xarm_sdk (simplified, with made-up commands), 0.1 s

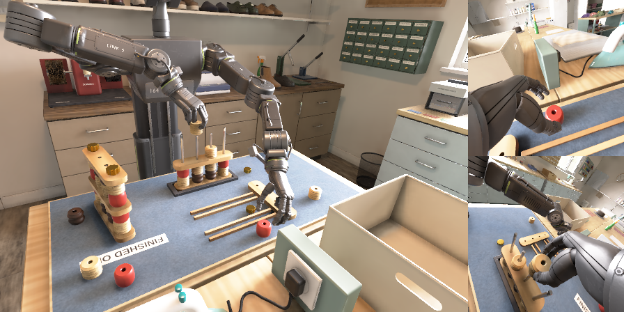R 430 -26 235, -11 20 -97, 86 50 1, 31, tips 12 16 104, 20 59 105, 5 59 105, -8 36 47, -18 35 42. L 729 43 74, 5 -49 -87, -99 -11 0, 54, tips 12 -6 104, 20 -73 105, 5 -73 105, -9 -34 55, -18 -33 50. Base. Camera 1161 -347 526, -75 48 -45, 51 86 5
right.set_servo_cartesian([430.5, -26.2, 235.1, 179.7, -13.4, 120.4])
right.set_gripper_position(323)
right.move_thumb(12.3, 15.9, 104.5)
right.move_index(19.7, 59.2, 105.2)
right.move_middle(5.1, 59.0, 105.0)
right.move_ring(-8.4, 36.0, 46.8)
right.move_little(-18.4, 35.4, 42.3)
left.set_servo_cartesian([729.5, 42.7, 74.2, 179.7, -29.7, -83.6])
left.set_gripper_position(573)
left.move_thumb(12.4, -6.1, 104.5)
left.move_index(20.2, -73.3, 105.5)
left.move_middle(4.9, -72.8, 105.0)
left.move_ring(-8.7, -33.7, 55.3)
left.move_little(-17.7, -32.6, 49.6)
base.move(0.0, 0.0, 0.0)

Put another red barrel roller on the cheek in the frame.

right.set_servo_cartesian([430.4, -24.1, 229.0, 179.8, -13.2, 120.3])
right.set_gripper_position(169)
right.move_thumb(15.9, 47.0, 94.2)
right.move_index(17.6, 41.5, 99.4)
right.move_middle(4.8, 44.5, 99.6)
right.move_ring(-8.5, 36.2, 46.7)
right.move_little(-18.1, 35.5, 42.2)
left.set_servo_cartesian([729.9, 38.6, 51.2, 179.7, -29.7, -83.5])
left.set_gripper_position(480)
left.move_thumb(12.4, -11.1, 104.5)
left.move_index(20.2, -68.7, 105.5)
left.move_middle(4.9, -67.7, 105.0)
left.move_little(-17.3, -32.5, 49.5)
base.move(0.0, 0.1, 0.0)
